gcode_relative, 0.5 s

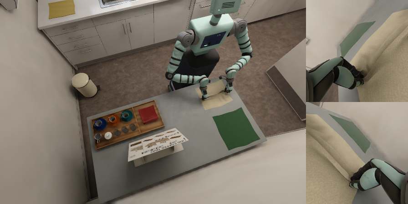R 425 -128 854, 1 1 -100, 100 0 1, 0, tips 13 30 105, 18 41 105, 3 41 106. L 424 111 854, 1 0 -100, -100 0 -1, 0, tips 11 -31 105, 18 -40 105, 2 -39 105. Base. Camera 820 -734 2066, -38 10 -92, 30 95 -2

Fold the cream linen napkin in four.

T1 G91 G1 X-6.0 Y-0.1 Z29.5 A-0.6 B1.4 C0.6 S0.0
T2 G91 G1 X-6.7 Y0.1 Z29.6 A0.0 B1.6 C0.1 S0.0
